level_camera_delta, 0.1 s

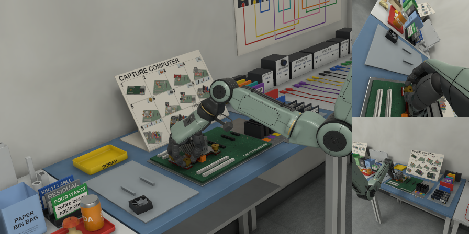R -35 643 1299, -4 96 29, -99 -1 -11, 13, tips 20 42 147, 32 74 150, 7 73 149, -13 49 72. Base. Camera 1493, -4 36 93, 99 11 0

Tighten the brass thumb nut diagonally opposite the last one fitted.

R500500499500516500488t502527490i497484495m500485493r500501497 B500500500
